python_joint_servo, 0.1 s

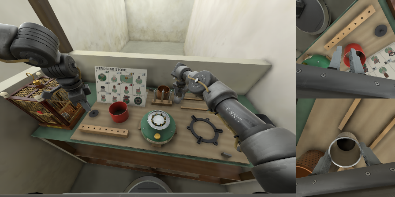R joints 88 -2 -146 23 -58 40 1, 726 -255 84, 9 -10 -99, -77 -63 -1, 66. L joints 130 41 -121 124 -71 23 108, 438 290 284, 0 0 -100, 87 49 -1, 20. Torso joints 753. Base. Head 0 45. Camera 132 0 651, 70 0 -71, 0 -100 0
right.servo_j([1.541, -0.027, -2.540, 0.408, -1.007, 0.702, 0.023])
right.gripper.move(0.066)
left.servo_j([2.271, 0.722, -2.108, 2.172, -1.243, 0.400, 1.883])
left.gripper.move(0.020)
torso.move(0.753)
base.move(0.000, 0.000, 0.000)
head.move(-0.002, 0.789)

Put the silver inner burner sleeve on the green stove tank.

right.servo_j([1.596, -0.006, -2.475, 0.466, -1.069, 0.657, -0.008])
right.gripper.move(0.058)
left.servo_j([2.272, 0.722, -2.108, 2.173, -1.243, 0.400, 1.884])
